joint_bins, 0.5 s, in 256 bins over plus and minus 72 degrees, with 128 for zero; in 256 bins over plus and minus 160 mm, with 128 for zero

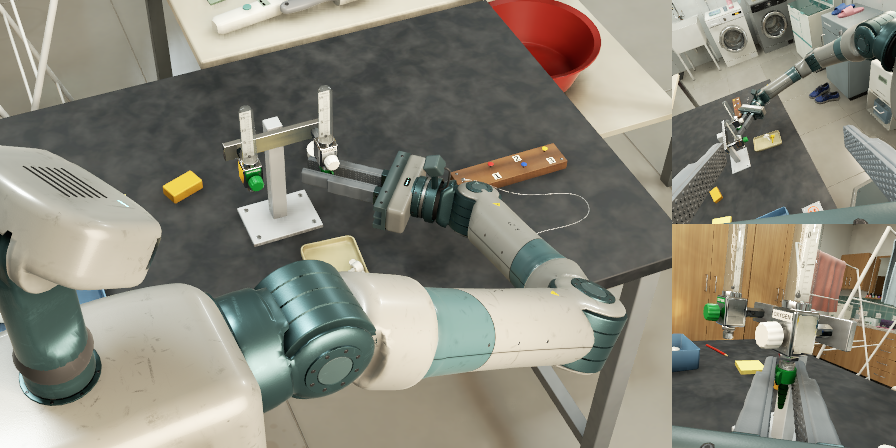R joints -2 60 -10 79 -14 52 -111, 596 -476 139, 70 71 1, 71 -70 0, 18. L joints 83 33 -33 106 -54 87 -24, 468 60 584, -21 -83 -52, -95 31 -11, 128. Torso joints 750. Camera -565 28 1329, 63 -29 -72, -43 -90 -1

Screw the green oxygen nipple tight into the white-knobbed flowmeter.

175 115 103 76 105 194 132 0 128 128 128 128 128 128 128 255 128
